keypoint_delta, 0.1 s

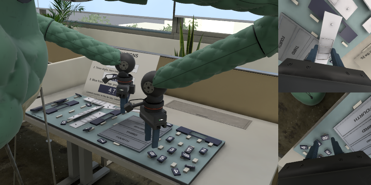R 58 478 843, 0 100 0, -42 0 91, 42. L -51 482 1135, 0 100 -1, 18 1 98, 43. Camera 560, 1 34 94, 100 -3 0

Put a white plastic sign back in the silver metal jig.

R500500500 L561504480513499492488500512
